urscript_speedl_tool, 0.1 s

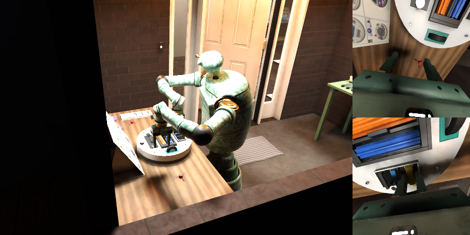R 28 920 1495, 0 100 0, -37 0 93, 22. L -58 845 1217, 1 100 0, 93 -1 37, 68. Base. Camera 1022, 1 49 87, 100 -3 0

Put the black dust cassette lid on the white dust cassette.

speedl(in_tool([0.000, 0.113, -0.125, 0.00, -0.01, 0.35]), a=5) # right
rq_move(204) # right
speedl(in_tool([0.000, 0.000, 0.000, 0.00, 0.00, 0.00]), a=5) # left
rq_move(97) # left
set_base([0.000, 0.000, 0.00])
